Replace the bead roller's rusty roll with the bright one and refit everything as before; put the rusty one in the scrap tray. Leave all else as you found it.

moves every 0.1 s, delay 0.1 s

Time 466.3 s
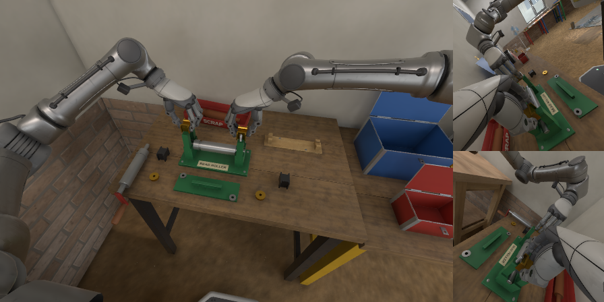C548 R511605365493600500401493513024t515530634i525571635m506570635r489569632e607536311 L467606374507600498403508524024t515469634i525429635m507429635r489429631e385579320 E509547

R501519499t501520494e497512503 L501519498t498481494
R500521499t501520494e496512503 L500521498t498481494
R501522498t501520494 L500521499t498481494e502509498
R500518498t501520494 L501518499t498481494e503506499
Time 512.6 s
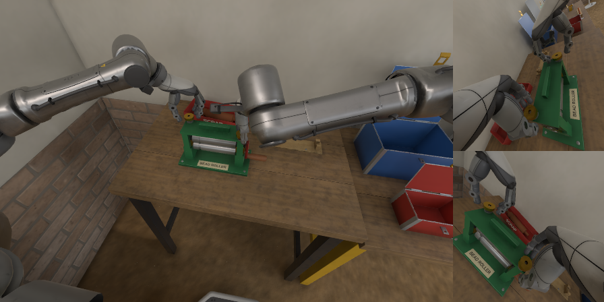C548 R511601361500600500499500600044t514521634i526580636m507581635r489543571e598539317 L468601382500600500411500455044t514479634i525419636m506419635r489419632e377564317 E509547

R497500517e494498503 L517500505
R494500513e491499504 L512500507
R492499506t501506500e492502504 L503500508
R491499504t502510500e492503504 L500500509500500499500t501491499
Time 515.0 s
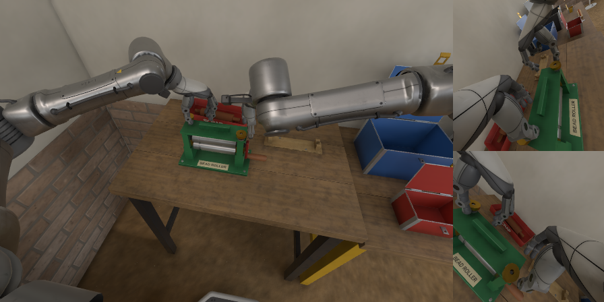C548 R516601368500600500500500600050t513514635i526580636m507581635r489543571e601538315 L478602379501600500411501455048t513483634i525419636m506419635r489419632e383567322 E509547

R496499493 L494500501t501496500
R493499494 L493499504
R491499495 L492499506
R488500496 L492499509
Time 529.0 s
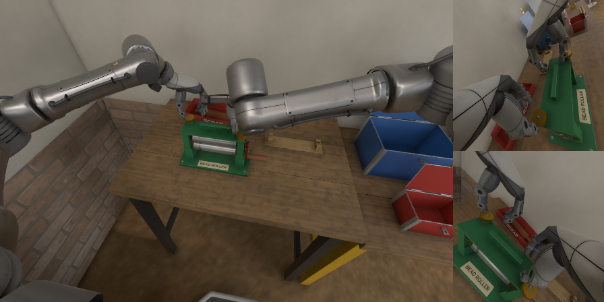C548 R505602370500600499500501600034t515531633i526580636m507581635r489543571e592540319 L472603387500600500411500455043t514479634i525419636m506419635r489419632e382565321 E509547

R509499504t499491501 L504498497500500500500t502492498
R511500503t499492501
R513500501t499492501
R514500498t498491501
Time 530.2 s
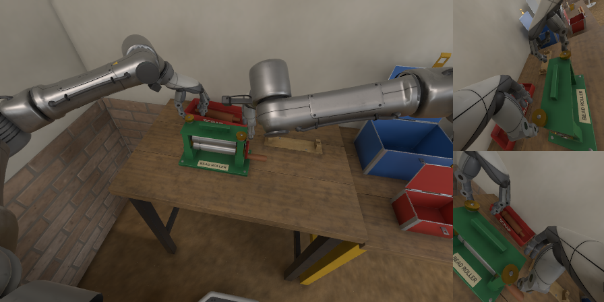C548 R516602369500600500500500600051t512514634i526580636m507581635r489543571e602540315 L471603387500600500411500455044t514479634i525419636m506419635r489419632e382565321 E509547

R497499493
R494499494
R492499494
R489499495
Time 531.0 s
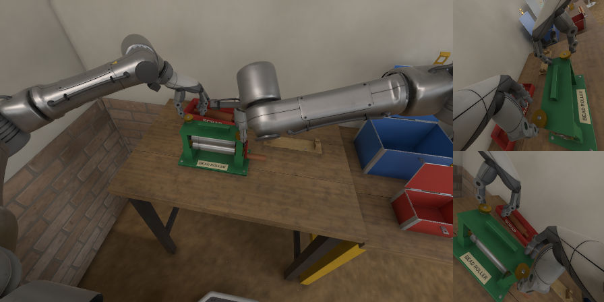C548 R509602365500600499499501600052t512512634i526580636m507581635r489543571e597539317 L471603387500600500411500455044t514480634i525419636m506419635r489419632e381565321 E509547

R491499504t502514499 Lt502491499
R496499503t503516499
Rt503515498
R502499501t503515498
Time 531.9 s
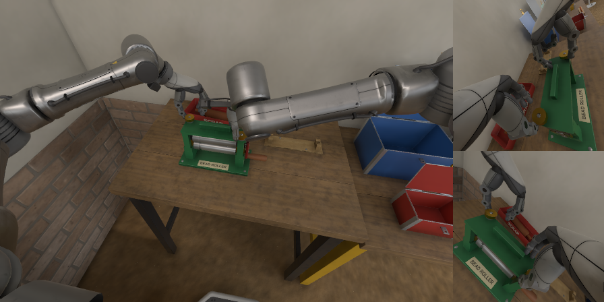C548 R505602365500600499500501600042t514522634i526580636m507581635r489543571e593540319 L471603388500600500411500455040t514476634i525419636m506419635r489419632e382565321 E509547

R512499489e510498496 L497498484t500498500
R517499490t500502499e514497494 L499499482t499503500
R519499492500499499500t499497501i499495499 L500498486500499501500t499504500
R515499496500487500500t499497501i500497499 L502499493500487501500t499505500
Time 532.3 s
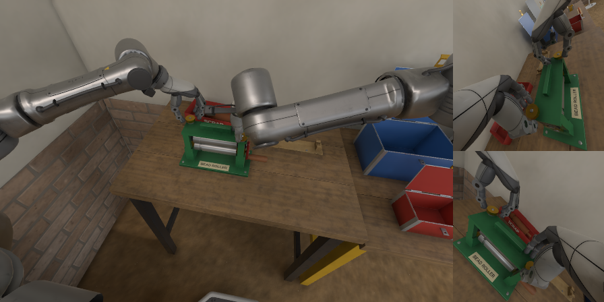C548 R509603361500600500500500600034t515531632i526582636m507581635r489543571e596540318 L469603382500600500411500455039t515474634i525419636m506419635r489419632e379565318 E509547

R508499500500472500500t499497501 L502499498500472501500
R502500500500464500500t499495500e525498487 L501500499500464500500t500502500
R500499499500462501500t500499500m500499500 L500499499500463499500t500500501i500502499r500502500
R500498499500461501500t500503500i500497500m500496500 L499499498500463500500t501496500i500506499m500504500r500505500
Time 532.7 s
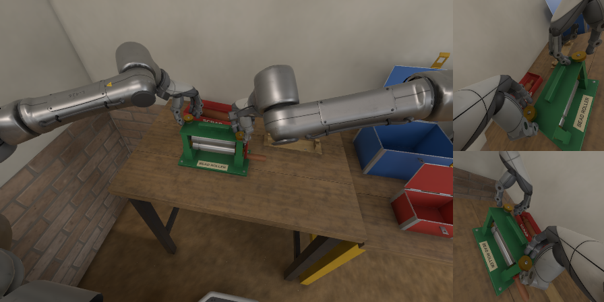C548 R510603361501600500460501592038t515526634i526580635m507581635r489543571e604539313 L468603381500600500437500423043t514478634i525419636m506419635r489419632e376567316 E509547

R501498499500463501500t501507501i500493501m500492500 L501499498500463501500t501492500i500509500m500508500r500508500
R501498500500475501500t501509501i500490501m500490500e504489496 L502499500501475501500t502490500i500510500m500510500r500510500
Rt501509500i500489500m500489500 L501499500501490501500t502490500i500511500m500511500r500511500
R500499500500498501500t500497499i500493499m500490500 L500499499i500505500m500511500r500506500
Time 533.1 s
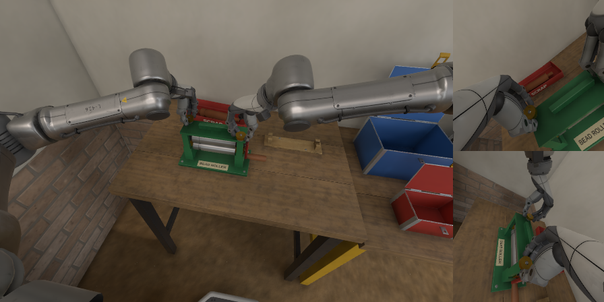C548 R510602361501600500425501566026t515530635i526573636m507572635r489543571e609535310 L468603382500600500475500403026t515471634i525429635m506428635r489429632e381572320 E509547

R500499499t501515495i499492497m500495497r500500499 Lt501487496i499507497m500502498
Rt504535486i497484494m499488493r500500497 Lt503469487i498517493m500507495
Rt507550475i496477491m499482489 Lt506454476i497525489m499512493
Rt507548475i496476491m499481490r500500497 Lt506455476i496526489
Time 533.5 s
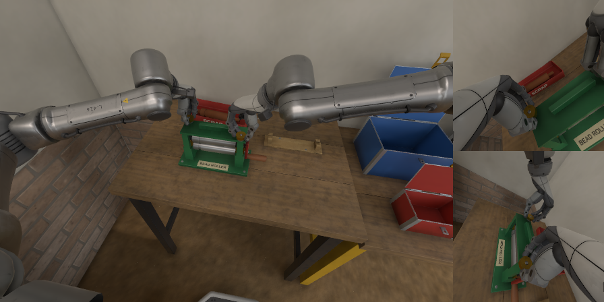C548 R510602361500600500425500566022t515532634i526570635m506569634r489543569e610535310 L468603381500600500475500403022t516468634i526431635m506429635r489433632e382572320 E509547

Rt507547475i496475490m499480490r500500497 Lt506456477i495527489m500516494r500502500
Rt506546475r500500497 L500498500500501500500t506457478
R500499500500506500500t506546476r500500497 L498499500500513500500t505457478i500530488
R499499500500514500500t506545476i494474490r500501497 L497499500500528500500t505456478
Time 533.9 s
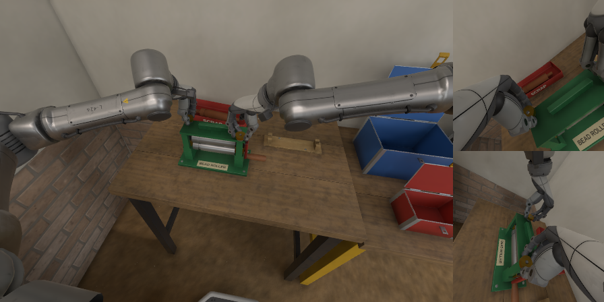C548 R510603361500600500425500567019t516534634i528570635m504567634r489543565e609535310 L469603381500600500472500404022t516467634i518430635m506429635r489435632e382572320 E509547

R499498500500518499500t506545475r500501497 L497499500500535500500t505456477
R500498500500520499500t506546475m502482491r500501497 L498499501500537500500t505456477i499528488
R500499500501526500500t506546475r500501498e489505507 L499499501500538500500t505456477
R500499500501534500500t506546475i494474489 L499499501500539499500t505456477
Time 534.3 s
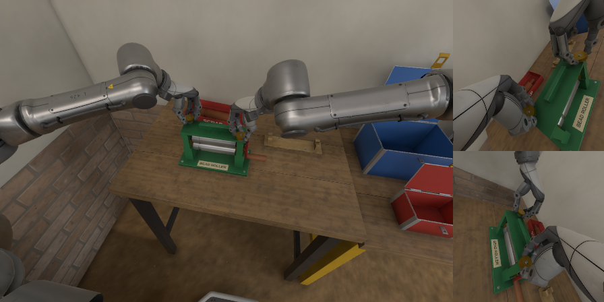C548 R511602361500600499446501584020t516533634i528571636m506568634r489545562e609538311 L468603381499600500429499430020t516467633i526432635m507429635r489435632e377567317 E509547

R499499499500538500500t506546475m499482491r500502499 L499499501500539499500t505456477i494524489
R497499499500539500500t506546475 L500499501500539499500t505456477
R497499499500538499500t506546475e467499516 L500498503500538499500t505457477i495520491m500519492
R497499499500538499500t506546476m497483492 L500498505500539500500t506456477i497523490m500517494
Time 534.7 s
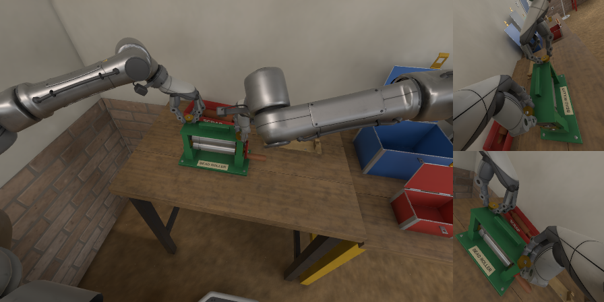C548 R511602362499600500498500600020t516533634i529569635m509568634r489547560e600540316 L468603381499600499402499479018t516466633i524436634m507427636r489435632e378563320 E509547

R495499500500539499500t506546475i493476490m497483491 L500498507501539499500t506457477r500504498
R495499502500539500500t506545475m498486492e459500514 L501498508501538499500t505458478m499516494
R493499503500539500500t506545476m500490495e457481511 L503498510501527499500t505460478i500515492r500505498
R492499505500538500500t506543476m500500501e452465508 Lt505460478r501506498
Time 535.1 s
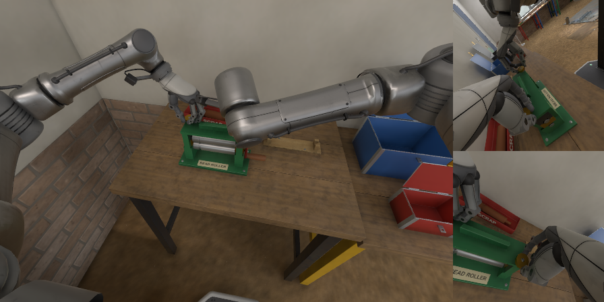C547 R512603361500600499545501589009t516536633i529572636m505551626r489547560e587541323 L467604381499600500404499527013t516463633i521442632m505427636r488435631e387564328 E509547

R492498506501527499500t506543476e463470504 L505498508t505459477r501504498
R495498506501512500500t506542477i493474490m500502502e480487502 Lt505461478i496509495r501504498
Rt505542478e491497501 Lt505462479i498501500r501505498
Rt505541478 Lt505463479r501507497
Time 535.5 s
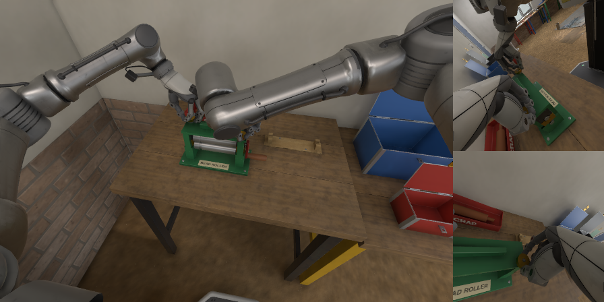C547 R512602361501600499574500567011t516536633i529573636m505552626r489547560e576530325 L467603382500600500407500536006t517461632i523453626m506424636r488435631e391564330 E509547

Rt504536483i497477492 Lt504467483m500517494r501506498
Rt501516495i500490498 Lt501486495m500507498r501503499
Rt500499500i502500500m500500499 Lt500501500i500500499m501500500r501500500
Ri501501500m500501500 Li500499500m500499500r500499500
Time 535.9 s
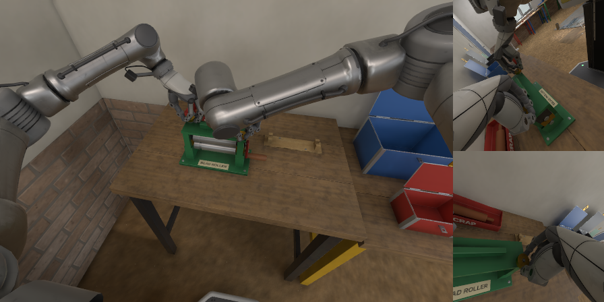C547 R512602361501600499575500567011t516535633i525574636m505552626r489547560e576529325 L467603382500600500407500536007t517462632i523453627m506424636r488434632e390564330 E509547

Rt500500499i501501500m500502500 Lt500500499
Rt500501499i500501500m500503501 Lt500500499i501497500m500499500r500498500
Rt500499499i500502500m500504501 Lt500501499i501496501m500497500r501497500
Rt499495500i500506500m500512504r500499502 Lt499507500i503486504m500494500r501491500
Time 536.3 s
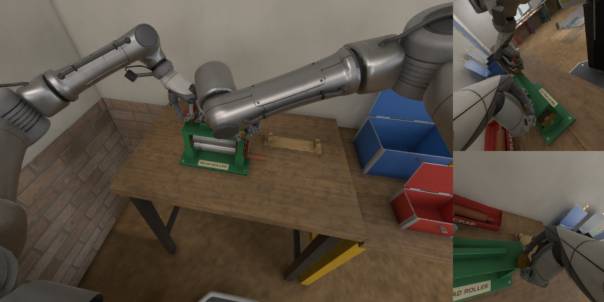C547 R512602361501600499575500566015t516533633i526575636m505552626r489547560e576529325 L467603382499600500407500536009t516464632i523453626m506423636r487434631e390564330 E509547

Rt499492501m501521508r500499505 Lt498510502i503475508m500494500r501490500
Ri500502499m502528510r500499506 Li503468510m500495500r501490499
Rt499497501i499499499m503532511r500499506 Lt499504502i501462510r500497500
R501500509501495501500i499497500m504535511r500499505 L511499505500496499500i500458509m500502500r500501500
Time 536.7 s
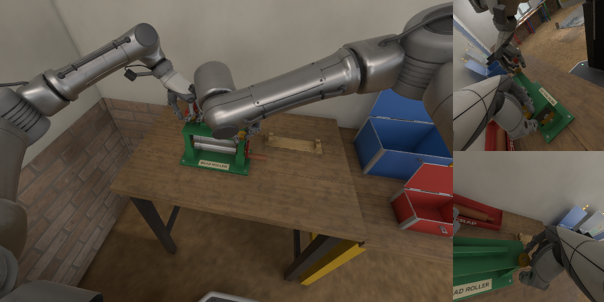C547 R511602360501600499575500566027t514525634i526580636m505557627r489545566e576529325 L467603382499600500407499537025t515474633i524448627m506416635r489422631e391563330 E509547

R501500510501488501500t500501500m505538511r500498504 L512499504500489499500i500453508m500504500
R501501511501485501500i500496500m506542511r500499503 L513500505500485499500i499449507
R501503510500484501500m507541508 L509503506500485500500t500501500i498466501m500501500r500499500
R500503502500484500500t499496500i500503500m500503500r500500501 L502502501500485499500t499505500i500491499m500496500r500495500
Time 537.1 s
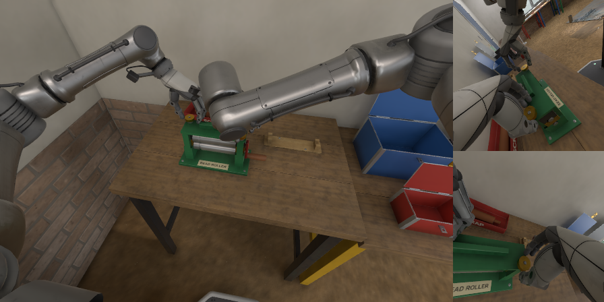C548 R511602362500600500564500577044t514525634i526578636m510595638r489544571e578529323 L469603382500600500402500522046t515474634i523403636m506420635r489424631e388563327 E509547

R499497495501484500500t500497500i500505500m497485498 L498496495501484499500t499505500i501515500
R500497494501475500500i500504500m496482498e522499494 L499496494501474500500i501521500m500498500
R501498497500463501500i500501500m498489498e535498489 L501498497501463501500i501515500m500501500
R502499499500456501500i500499500 L501499499500457500500i501507500m500502500
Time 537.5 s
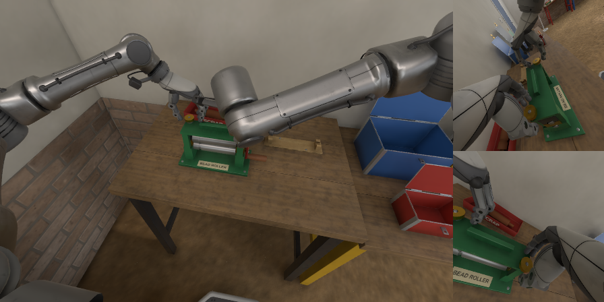C548 R510602361501600500534500594046t514521634i526582636m507584636r489544571e585528320 L468603382500600500401500488047t514479634i524415635m506416636r489419631e382563322 E509547

R503500499500454501500 L502499499500455499500m500503500
R502500499500454501500e536502484 L501500499501455500500
R501499499500455501500t500501500i500498500m500499500 L501499499501455500500t500499500i500501500r500501500e505516501
R501498499500455501500t501504500i500495500m500495500 L500499499501455500500t501496500i500504500m500504500r500504500
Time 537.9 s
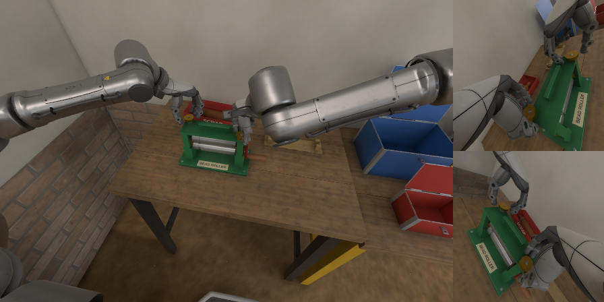C548 R510603361501600500467501595044t514521634i526581636m507581635r489544571e600529314 L468603382500600500430499429044t514479634i525419635m506419635r489419631e376563317 E509547

R501499499500456501500t501508500i500492500m500492500 L501500499501456500500t501492500i500508500m500507500r500508500
R501498500500470502500t502510500i500490500m500490500 L501500499501470500500t502490500i500510500m500510500r500510500
R501498500500488502500t502511500i500489500m500489500 L501499500500488501500t502489500i500511500m500510500r500511500
Rt502511500i500494500m500489500 L500499499500497501500t502489500i500511500m500511500r500510500
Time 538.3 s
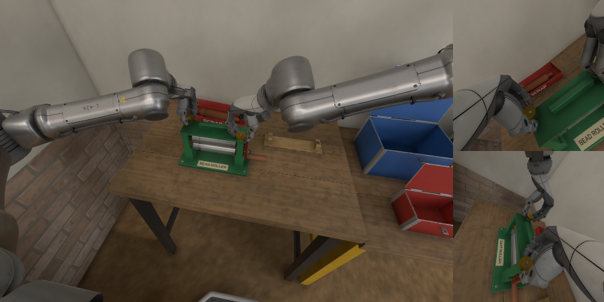C548 R510603361500600500425500566026t515529634i526572636m507572636r489544571e606524309 L468603381501600500474501403027t515471634i525428636m506428636r489428631e381570319 E509547

Rt500503499i499495499m500498499 Lt500495499i500503499m500501499r500505500
Rt502523492i498486495m499490495r500500498 Lt502476491i498512495m500506496r500501500
Rt505539481i497478491m499482489r500500497 Lt505460481i497522490m500512493
Rt506547475i496473489m499478488r500500497 Lt506453475i496527488m499515493
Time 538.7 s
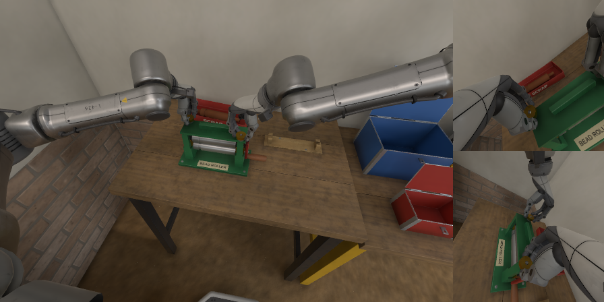C548 R510603361500600500424500566022t515531634i526570636m507568635r489544570e607524309 L468603381500600500476500403023t515469634i525430635m507429635r489435631e381570320 E509547

Rt506546476r500500497 Lt506455477
R500498498500501500500t506546476i494472489m498477489r500500497 L500498500500501500500t506454476i497528488m499517493r500502500
R499498498500506500500t506546476r500500497 L499499500500506500500t506455476
R499498497500513500500t506546475i494472488m494476488r500500497 L498499500500513500500t506454476i502530488m501516494
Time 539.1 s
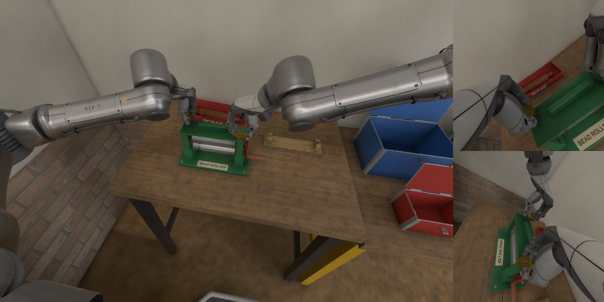C548 R510603361500600500426500567021t516532634i526570636m513569635r489544566e607524309 L469603381500600500473500404022t516468634i519430635m505430635r489435631e381570320 E509547

R499499496500518500500t507547475r500501497e498506503 L498499500500518500500t505454476m501515494
R499499497500520500500t507546475r500501497e494506505 L498499500500519500500t505454476
R500499497500525500500t507547475r500501497 L498499500500525500500t505454476i503531487
R500499498500533500500t507547475i501471488r500501498 L498499500501533500500t504455476
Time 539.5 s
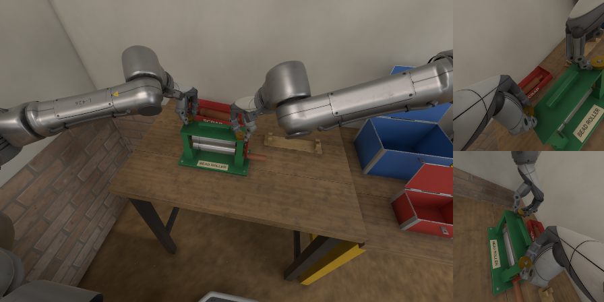C548 R510603361500600500447500585021t515531634i520570636m509568635r489545562e606527311 L469603381500600499449500414022t516468634i518429635m505430635r489436631e378568318 E509547

R500499498500537500500t507547475 L499499500501537500500t504455476i501530487
R499499498500538500500t507548475r500502499e472500514 L499499501500538500500t504455476i494524489m500517493
R499499498500539499500t506548475 L500499501500538500500t504455476
R499499499500539499500t506548475 L499499502500539499500t504455476i498526488
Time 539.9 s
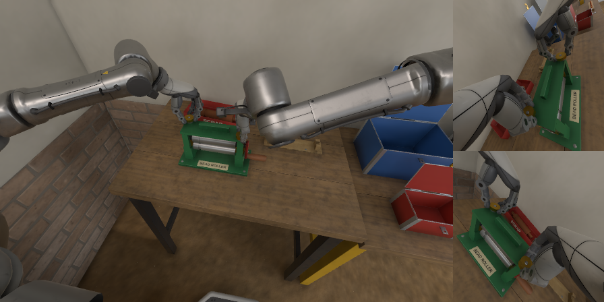C548 R510603361499600500497500600022t515531634i520570636m509568635r489546561e598529315 L468603381500600499412499453021t516467634i524431635m505429635r489436631e376562317 E509547

R499499499500539499500t506548475e464497513 L500499502500539499500t504455476
R499499499500540500500t506548474 L501499502501539500500t503456477i496526489
R499499499500540499500t506548474 L502498504501539500500t506456476m502518493
R495498501500538499500t507548475i501474489m497481491 L503499502500539500500t506456476
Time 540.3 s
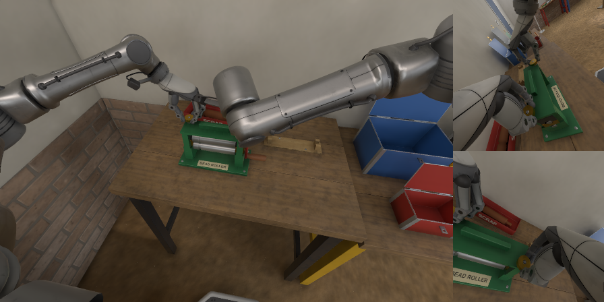C548 R512603361499600500551501586018t515531634i520568636m508563632r489547560e585529321 L467603381499600500400499506019t516467633i526434634m504428636r489436631e381561323 E509547

R493498502501527500500t507547475m497485493 L503499503500527499500t506455476i497524489
R493498504t506546476i502475489 L504498504500512499500t506455476
R494498508501504500500t505541478i504477490m500497499 Lt506455476
Rt505537481i504477491m501502502 Lt506455476
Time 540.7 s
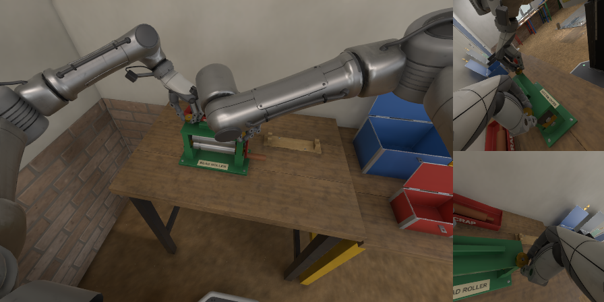C547 R512603360501600500574500567004t516537633i519568635m505547625r489547560e576531325 L467603382500600500407500536019t516467634i518434634m506429636r489436631e389563330 E509547

R494497509501501501500t503531486i502478491 Lt505460481i503524490m500514494
Rt501514496i501491498m499500500 Lt502482494i502509497m500506498
Rt500501500i499500500m499498498 Lt500501500i500499500m501500500
Rt500500499m499499498 Lm500499500r500499500
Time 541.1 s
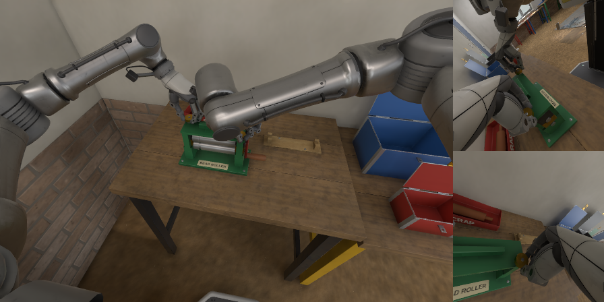C547 R512603360501600499575500566008t516535634i521569636m505549627r489547560e575531325 L467603382500600500407500536021t516468634i519433634m505429636r489436631e390563330 E509547

Ri499500499m500500499 Lm500499500r500498500
Rt501504498i499499499m500502500 Lt500498500i499501500m500499500
Rt501504499i499500500m500503502 Lt500499499i499500500m500498500r500497500
Rt500500499i501504500m499512505r500499502 Lt500502499i500495500m500495500r500493500
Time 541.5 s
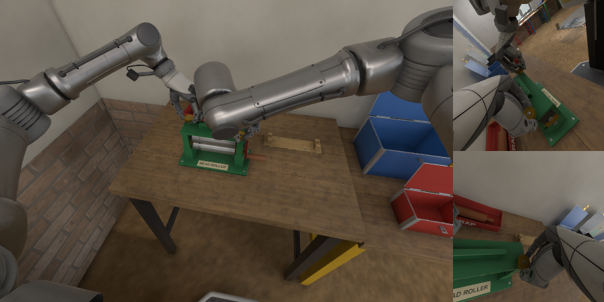C548 R511603360501600499575500566014t515530633i519572636m505548624r489547560e575530324 L468603382500600500407500537028t515473634i518430635m506427636r489435631e390562329 E509547

Rt499496500i503507499m499524509r500497506 Lt500502499i502492500m501497500r500491500
Rt499495500i506508499m501532511r500497507 Li505493500m501500499r500492500
Rt499496501i504504500m502537512r500498507 Li504497500
Ri503499501m506540512r500499505
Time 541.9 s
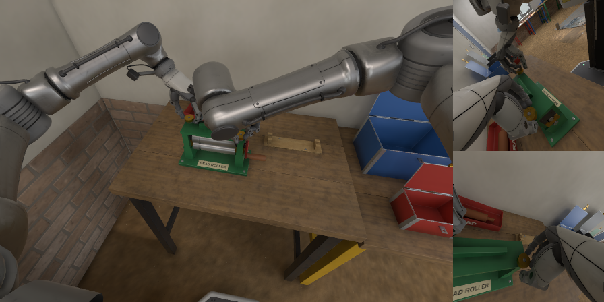C547 R511602360500600499575500566025t515527633i523580635m505556626r489544567e575530324 L468603382500600500407500537035t514475633i522423635m506424635r489425631e390562330 E509547

Ri502497500m507537509 Lt500499501i502502501
Ri501496500m502502501r500500502
Rt500501500i501497500m497486499
R501497496i500498500m496482498 L501498496i501502500
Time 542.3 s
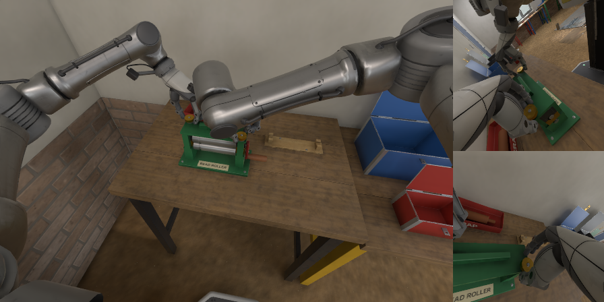C548 R510603360500600500575500566042t514525634i525577636m510590637r489543571e575530322 L469603381501600500407501537033t515474634i524424636m506425635r489424631e391562328 E509547

hold
hold
L501500499500499500500i500499500
R501499499500495500500 L501499499500486500500t499504500i500496500m500496501r500496500
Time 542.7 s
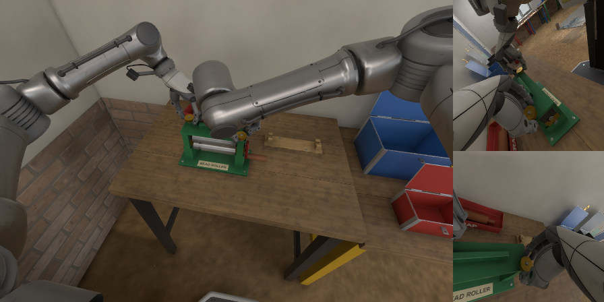C548 R510602361500600500575500566033t515526634i525575636m507576635r489543571e575530323 L469603381500600500407500537032t515474634i525425636m506425635r489424631e390562328 E509547

R501499499500490500500e507497498 L500498499500469500500t499505500i500494500m500494501r500495500
R501499498500487500500 L500498498500461500500i500494500m500495500
R501498498500486500500t500498500i500502500m500501500 L500499497500459500500i500497500r500498500
R501499499500486500500t499495500i500505500m500505500 L501499498500458500500
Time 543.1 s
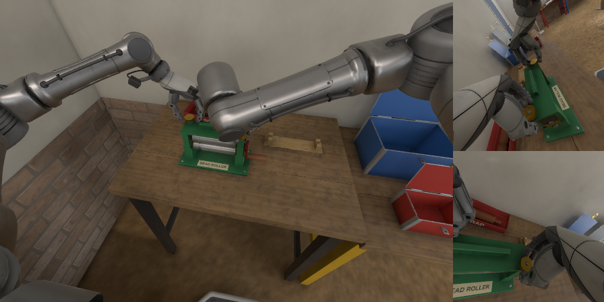C548 R510602361501600500564500577033t515526634i525575636m507576635r489543571e578529322 L469603381500600500400500493043t514478634i525419636m506419636r489420631e383561323 E509547

R502500500500486501500t499495500i500505500 L501499499500458500500t501497500i500502500m500501500r500501500
R501500499500477501500 L501499499501459500500t501493500i500506500m500505500r500505500
R501499499500466501500e530499491 L502499498501460499500t502490500i500509500m500508500r500508500
R502499499500460500500 L502498498501472499500t502489500i500511500m500510500r500510500
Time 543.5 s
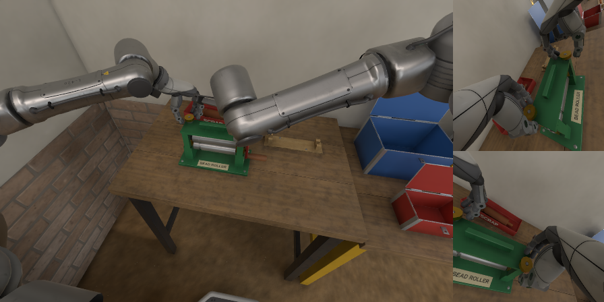C548 R510602361500600500537500593043t514521634i526580636m507581635r489543571e584529320 L469603381500600499423499436035t514474634i525423636m506422635r489422631e376560317 E509547

R502499498500459501500t500502500i500499500m500499500 Lt502489500i500511500m500511500r500511500
R501499499500459501500t501506500i500495500m500495500e536503485 Lt500501500i500504500m500505500r500506500
R500499499500459501500t501509500i500492500m500492500 Lt501485495i498509497m500503498r500504500
R500498499500472501500t502510500i500490500m500490500 Lt504466485i497518492m500508495
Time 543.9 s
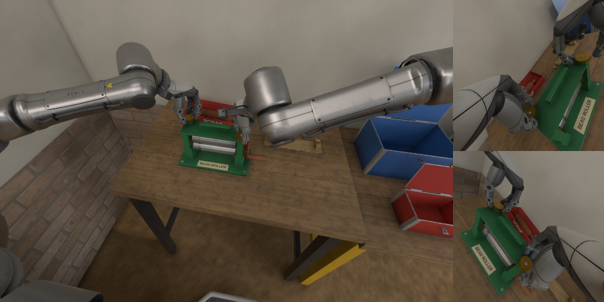C548 R510603361501600500485501599040t514523634i526579636m507579635r489543571e599529315 L469603381501600500435500424025t515470636i526430637m506429637r489433632e376563317 E509547

R501498499t502511500i500489500m500489500 Lt507451474i496527488m499513494
Rt500500499i500495500 Lt506453475
R501499500500500501500t501515495i499494497m500495497r500500499 L501498500500499500500t506454476i498530488m500515494r500501500
R501500499t504533487i497486494m499488493r500500497 Lt506455476i501531487
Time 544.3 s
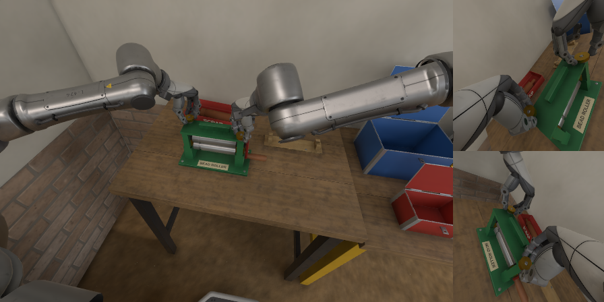C548 R510602361501600500461500592026t515528635i526570636m507569636r489543571e604529312 L469603381501600500435500424022t516467634i520429635m505429635r489434632e376563317 E509547

Rt507549476i497478491m499481489 Lt506454476
Rt506546477i497478491r500500497 Lt505454475
Rt506547477i496476491m499479490r500500497 Lt505454475i504531487
Rt506546477r500500497 Lt505454475
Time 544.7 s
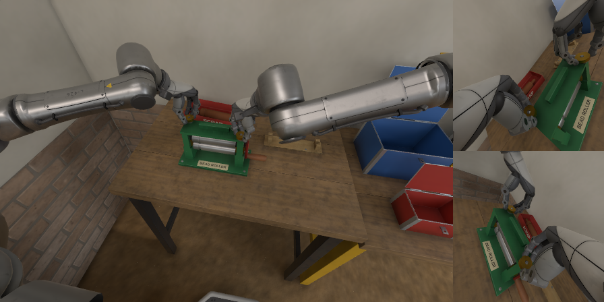C548 R511602361500600500461500592022t515531634i527569635m506569634r489543568e604529312 L468603381501600500435500424022t516468634i518429635m506429635r489435632e376563317 E509547

R500498500500504500500t506546477r500500497 L501499499501503500500t504454475
R501498500500508500500t506546476r500501497 L502499499500508500500t504455476i499530487
R500498500501510500500t506547476i497475490m502483491r500501497e492499504 L502499499500511501500t504455476
R501498500501512500500t506546476r500501497 L502499499500512501500t504455476
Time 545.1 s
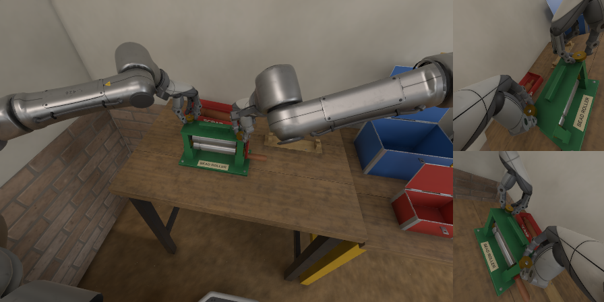C548 R511602361500600500467500595020t515532634i525570635m503566634r489544564e604530313 L468603381500600500430500428019t516466634i529432635m506429635r489435632e376562316 E509547

R501498500500515500500t505546476m502482491r500501498 L502498500500515500500t504456476i491520492m500516494
R500498500500519500500t505545477 L502498500500520500500t504456476
R500498500500522500500t505545477r500502499 L502499500500523500500t504456476i492521491
R501498501500523500500t505545477e479498509 L501499502500523500500t504456477i495524490m501517493
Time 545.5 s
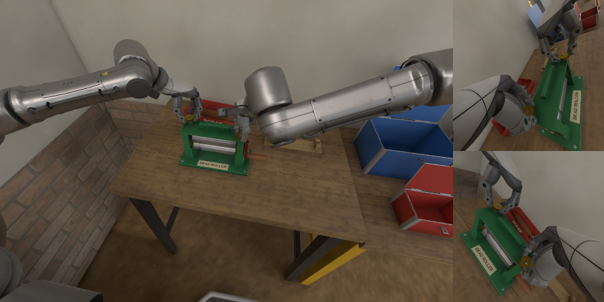C548 R510602361500600500491500600019t516533633i529568635m505567634r489545561e599529315 L469603381500600500415500447019t516466633i526432635m506428636r489435632e376560317 E509547

R501498501500523500500t505544477m501480490 L500499502500522500500t504456477
R502498501501522499500t505545477 L501498503501522500500t504457477
R502499501501516499500t505545477 L501498504501516500500t503457477i498526488
Rt505545477 Lt506456476i499527488m500516494
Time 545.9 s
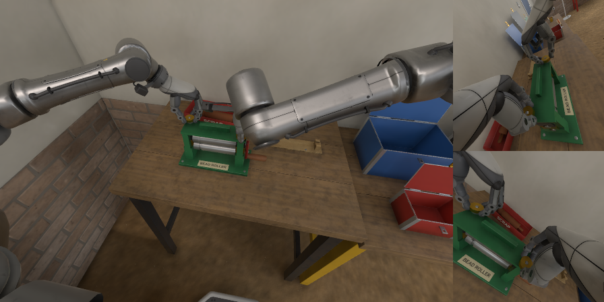C548 R511602361500600500521500598021t516532634i529568635m509569635r489547560e592530319 L469603381500600500403500474020t516466633i523432635m506428636r489435632e378559320 E509547

Rt506546476m496479490 Lt506456476
Rt506546476 Lt506457476i494518491
Rt506546476 L502498505500502500500t506457476i492511494m501517493
R500499501499508500500t506545476i493476489 L502498505t506458477i493513494
